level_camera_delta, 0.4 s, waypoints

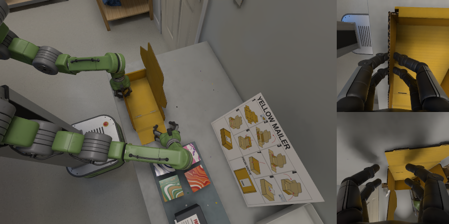R 1 841 251, -24 70 68, -96 -6 -28, 54, tips 19 -35 147, 18 35 146, -18 35 147, -18 -35 147. L -224 844 449, -7 100 -2, 93 7 36, 0, tips 18 6 145, 18 -6 146, -18 -7 146, -18 6 145. Base. Camera 885, 2 93 37, 100 -3 0

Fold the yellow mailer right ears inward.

R488500540500500500501t500500500i500500500m500500500r500500500 L491499542500500500500t500474484i500538472m500538472r500463473 B500500500
